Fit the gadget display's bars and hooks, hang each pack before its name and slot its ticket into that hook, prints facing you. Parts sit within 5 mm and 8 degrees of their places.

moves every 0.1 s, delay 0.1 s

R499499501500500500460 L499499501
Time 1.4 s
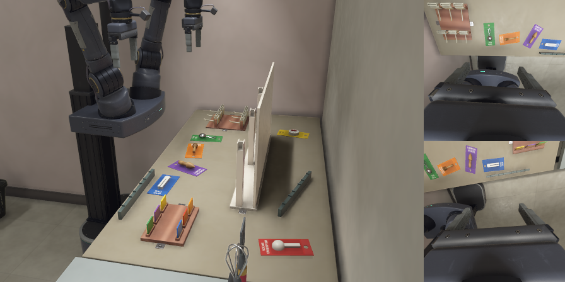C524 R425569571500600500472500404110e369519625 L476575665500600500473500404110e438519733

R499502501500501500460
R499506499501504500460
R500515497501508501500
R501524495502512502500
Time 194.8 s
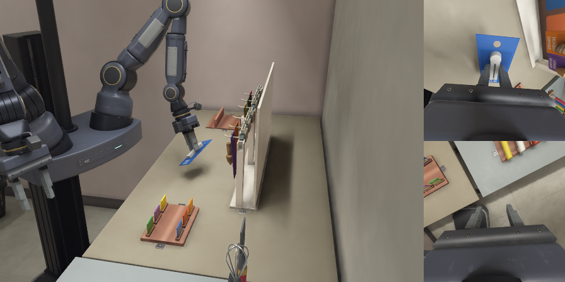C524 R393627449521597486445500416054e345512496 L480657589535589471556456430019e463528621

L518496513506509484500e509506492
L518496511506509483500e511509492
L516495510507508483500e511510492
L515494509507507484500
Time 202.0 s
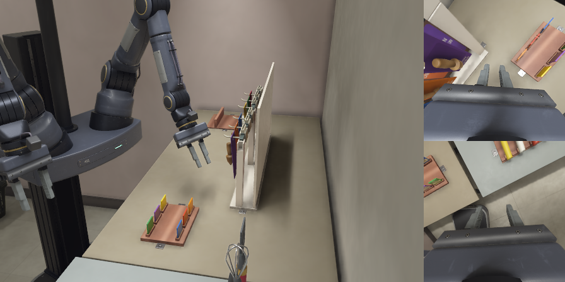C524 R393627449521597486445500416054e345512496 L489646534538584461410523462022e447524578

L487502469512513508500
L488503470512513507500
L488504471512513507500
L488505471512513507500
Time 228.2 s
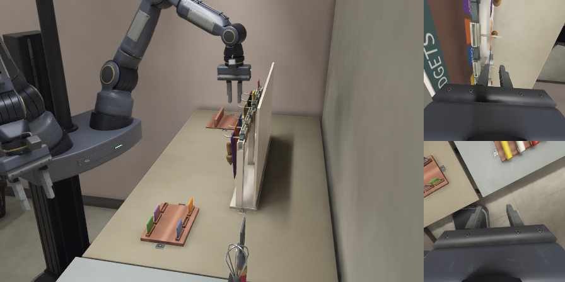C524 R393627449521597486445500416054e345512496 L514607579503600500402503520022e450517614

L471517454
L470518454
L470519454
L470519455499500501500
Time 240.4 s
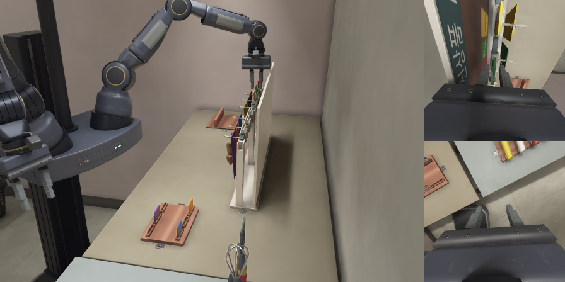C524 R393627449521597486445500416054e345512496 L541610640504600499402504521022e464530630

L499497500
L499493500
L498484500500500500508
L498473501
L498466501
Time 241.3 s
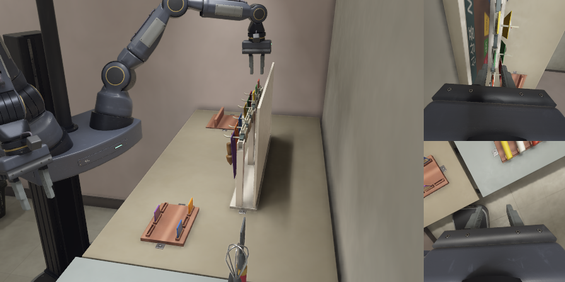C524 R393627449521597486445500416054e345512496 L540594640504600499402504521030e461527629

hold
L499498500
hold
hold
hold
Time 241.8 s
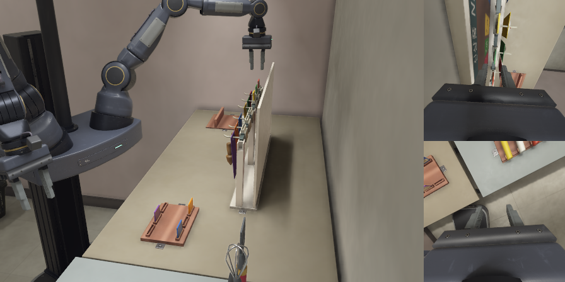C524 R393627449521597486445500416054e345512496 L541591640504600499402504521030e461527629

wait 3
L498500498500500500492
L495501493
L491503483
L485506470
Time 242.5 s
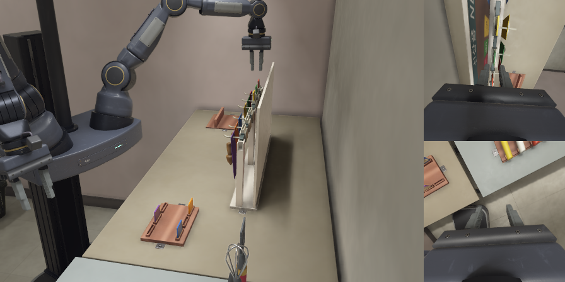C524 R393627449521597486445500416054e345512496 L540591638504600499402504521022e460527629

L481509460
L477511454
L476512450500500501500
L476512449
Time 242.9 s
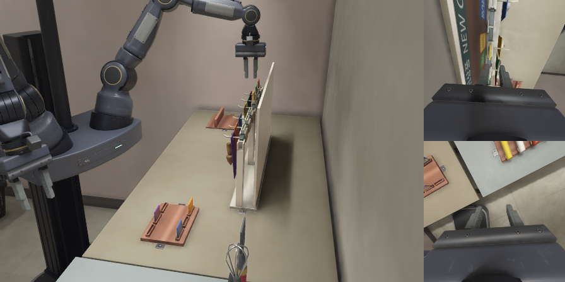C524 R393627449521597486445500416054e345512496 L532596621504600499402504521022e454521626

L477512450
L477513450
L477513449
L477513449
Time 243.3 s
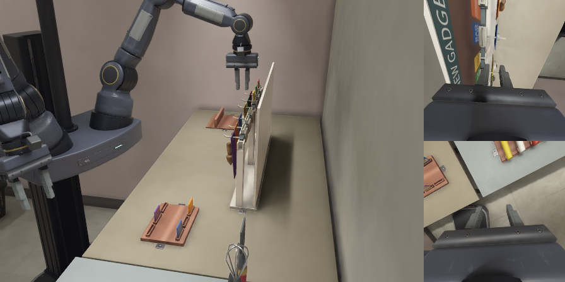C524 R393627449521597486445500416054e345512496 L522601599503600500402503521022e450518623

L477513449
L478514451500500501500
L478514450
L478515451
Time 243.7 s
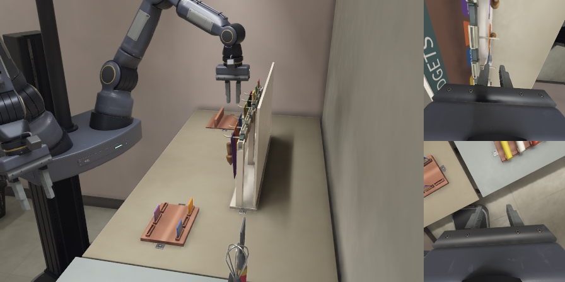C524 R393627449521597486445500416054e345512496 L513607578503600500402502521022e450517617

L478516451
L478516451
L478517451
L479518452
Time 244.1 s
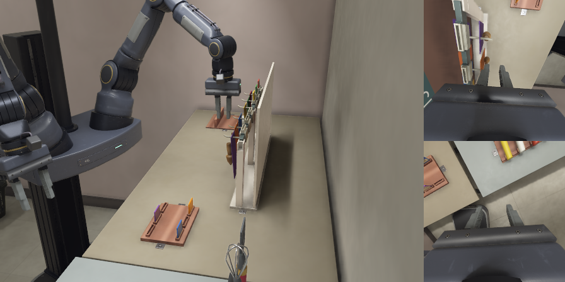C524 R393627449521597486445500416054e345512496 L504614557502600500402502521022e453519607

L479519452500500501500
L479520451
L479521452
L479522453
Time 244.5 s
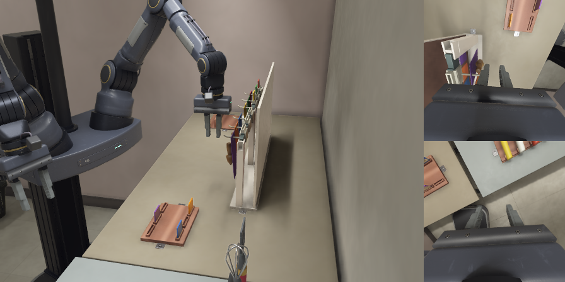C524 R393627449521597486445500416054e345512496 L496623536501600500402501521022e456523594

L479522454
L479524454
L479525455
L480527455499500501500
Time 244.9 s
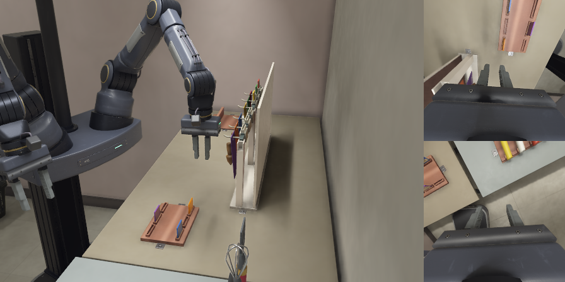C524 R393627449521597486445500416054e345512496 L487633517501600501402501521022e457530578

L480528456
L480528458
L480529458
L481531459
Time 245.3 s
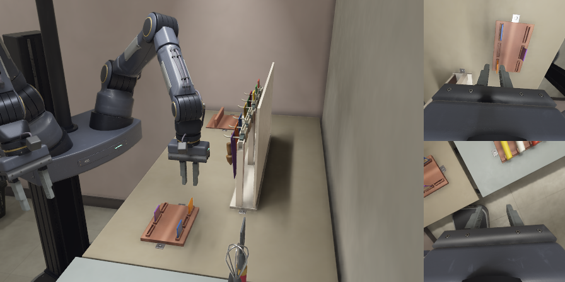C524 R393627449521597486445500416054e345512496 L479645498500600500402500520022e456541562

L484532465
L488533475
L492531486
L497524495
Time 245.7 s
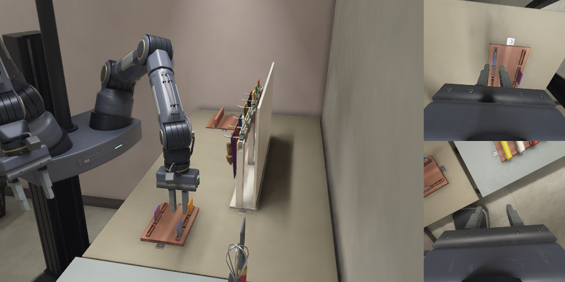C524 R393627449521597486445500416054e345512496 L472659485500600500402500521022e453556548

L500515500
hold
L500500501500500500500
hold
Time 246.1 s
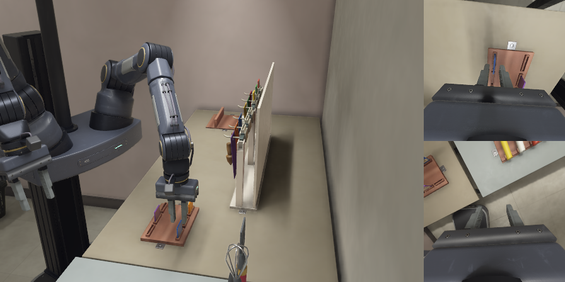C524 R393627449521597486445500416054e345512496 L472664484500600500402501520022e453561546

hold
L500504502
L500509503500500501500
L500512503
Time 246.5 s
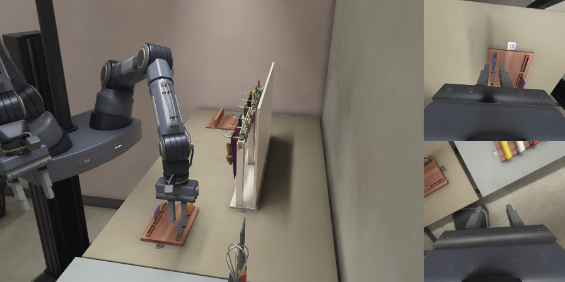C524 R393627449521597486445500416054e345512496 L472666484500600500402500521022e453562545

L500511502499500500497
L500507501
L499503502500500500500
L500500501
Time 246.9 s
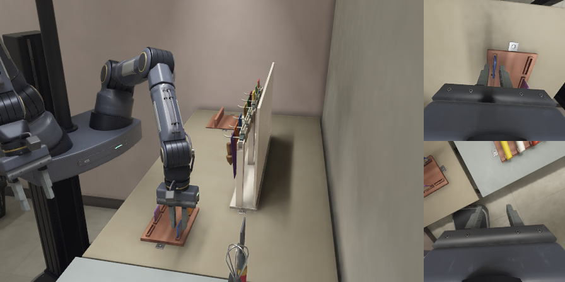C524 R393627449521597486445500416054e345512496 L472670484500600500402500520019e453564545

L500499501500500500497
L500499501
L499499501500500500497
hold
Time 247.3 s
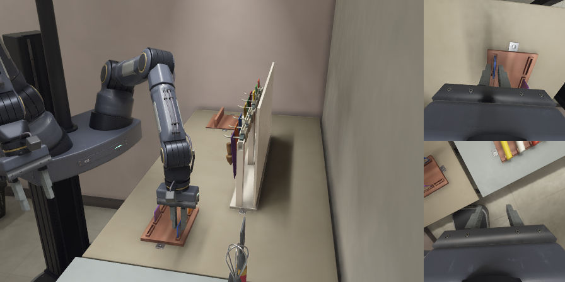C524 R393627449521597486445500416054e345512496 L472670484500600500402500520013e453565545

L500499501500500500497
hold
L500499502500500500497
hold
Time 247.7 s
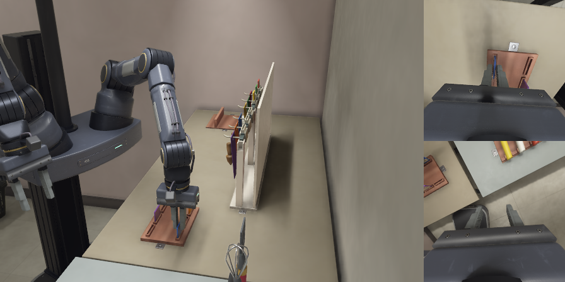C524 R393627449521597486445500416054e345512496 L472670484500600500402500520004e453565545

L499499501499500500497
hold
L500499501500500500500
L500500501500500500507
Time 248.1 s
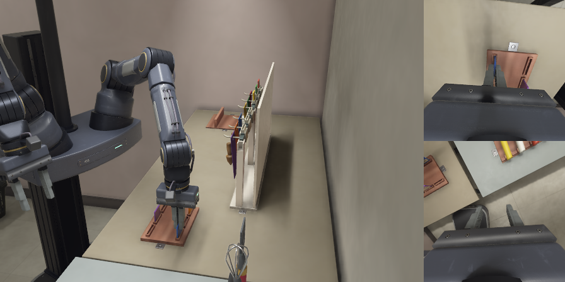C524 R393627449521597486445500416054e345512496 L472670484500600500402500521004e454564545

L500499502
L500493502
L500486502
L500477505
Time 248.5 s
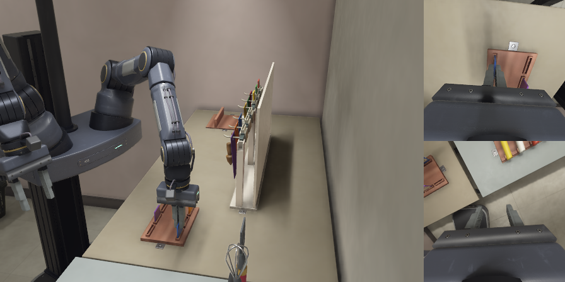C524 R393627449521597486445500416054e345512496 L472668484500600500402500520004e454564545

L503471510
L507467522
L511467534
L514467540
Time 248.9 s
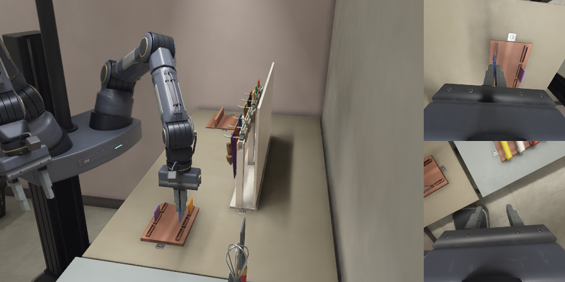C524 R393627449521597486445500416054e345512496 L474656490500600499402500520004e454554550

L515466542501500500500
L515465543
L516466544
L517466543
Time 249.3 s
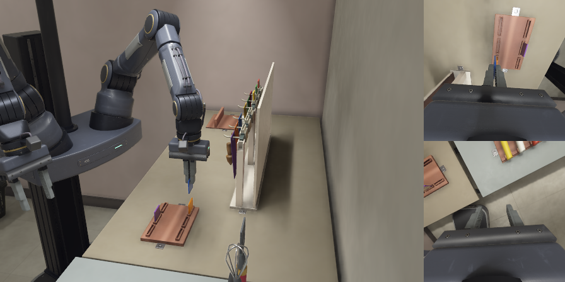C524 R393627449521597486445500416054e345512496 L480642507500600500402500520004e457539565

L518466543
L518466542500500499500
L518467542
L519467543
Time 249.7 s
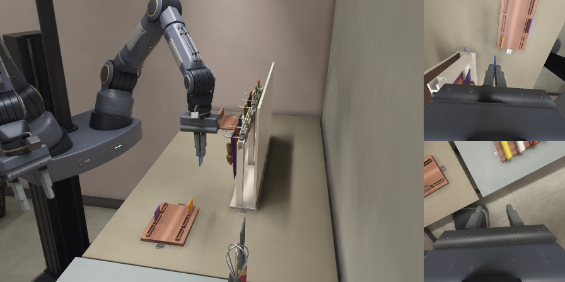C524 R393627449521597486445500416054e345512496 L488629524501600500402501520004e457529581

L520468543
L521470543
L522471543
L523473543500500499500
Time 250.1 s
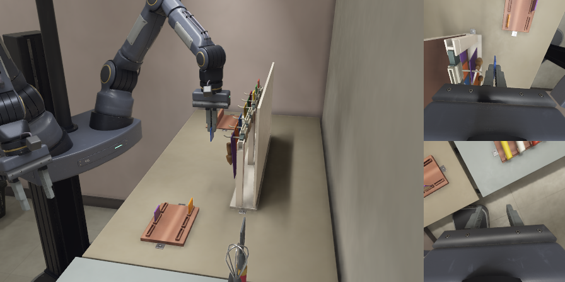C524 R393627449521597486445500416054e345512496 L497616542501600500402501520004e455522597

L525473544
L527475545
L528478544500500499500
L529483544
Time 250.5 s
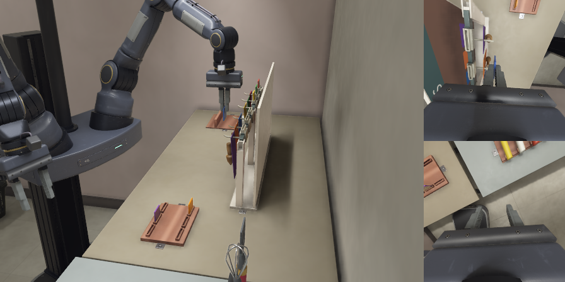C524 R393627449521597486445500416054e345512496 L508605560502600499402502521004e452519608

L531487544
L534492544500500499500
L534498541
L530505535
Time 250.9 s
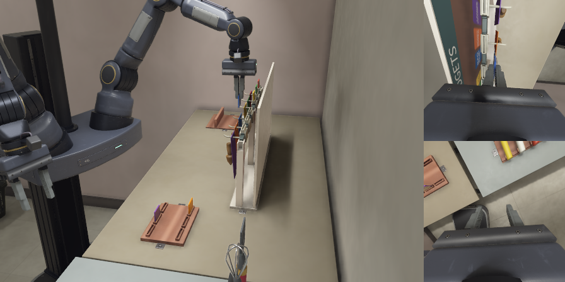C524 R393627449521597486445500416054e345512496 L521601578503600499402503521004e453519615

L523510526500500499500
L512512513
L504511505
L500507501
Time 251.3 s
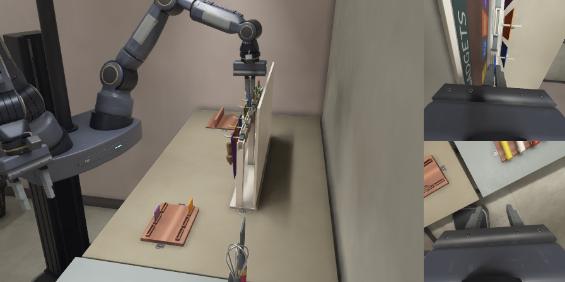C524 R393627449521597486445500416054e345512496 L530605587503600499402503521004e458523616

hold
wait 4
L499500500
L499502499
L499504499
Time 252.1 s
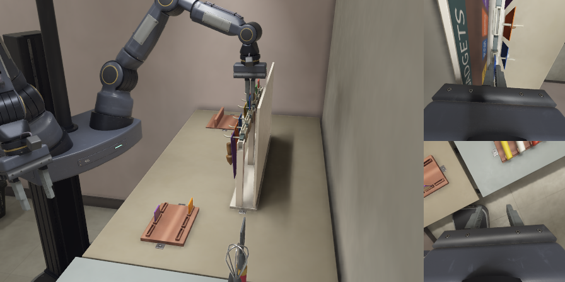C524 R393627449521597486445500416054e345512496 L530606587504600499402504521004e459523616

L500504500
L499505501
L498505501
L498505501
